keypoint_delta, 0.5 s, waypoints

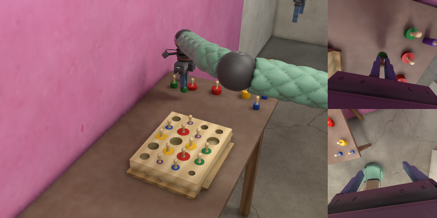R 587 626 1621, 0 100 0, 47 0 88, 110. L 78 863 1435, 0 100 0, 47 0 88, 13. Camera 942, -1 57 82, 100 1 0

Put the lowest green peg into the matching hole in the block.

R500499499500501501500500501 L439442331495500488507500510
